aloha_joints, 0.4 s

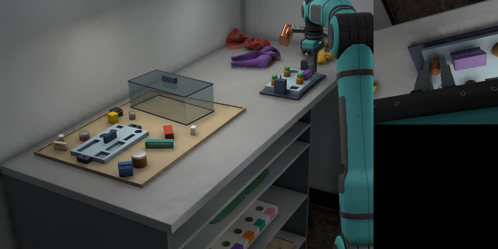R joints 62 22 79 0 79 -58, 437 -719 44, 0 0 -100, 8 100 0, 17. Base. Camera -153 1224 735, 47 -78 -41, -87 -49 -6
[1.088, 0.376, 1.377, -0.003, 1.384, -1.012, 0.15, 0.000, 0.000, 0.000]

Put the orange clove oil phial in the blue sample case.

[1.089, 0.377, 1.381, -0.002, 1.378, -1.012, 0.11, 0.000, 0.000, 0.000]
